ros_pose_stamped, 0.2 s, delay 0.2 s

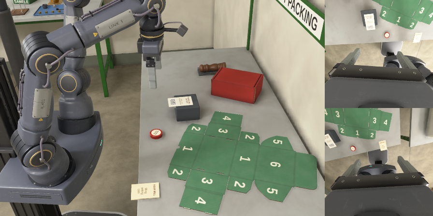R 442 -59 478, 0 0 -100, 0 -100 0, 110. L 400 322 468, 0 0 -100, 0 -100 0, 110. Base. Camera 592 -979 986, -12 82 -56, 99 11 -6
right_pose: {position: {x: 0.4416, y: -0.0593, z: 0.4780}, orientation: {x: 1.000, y: 0.000, z: -0.001, w: 0.000}}
right_gripper: {position: 0.1100}
left_pose: {position: {x: 0.3999, y: 0.3222, z: 0.4683}, orientation: {x: 1.000, y: 0.000, z: -0.001, w: 0.000}}
left_gripper: {position: 0.1100}
base: {forward: 0.0000, left: 0.0000, turn_left: 0.000}

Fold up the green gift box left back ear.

right_pose: {position: {x: 0.4422, y: -0.0584, z: 0.4781}, orientation: {x: 1.000, y: 0.000, z: -0.001, w: 0.000}}
left_pose: {position: {x: 0.4004, y: 0.3231, z: 0.4680}, orientation: {x: 1.000, y: 0.000, z: -0.001, w: 0.000}}
base: {forward: 0.0741, left: 0.0937, turn_left: -0.115}
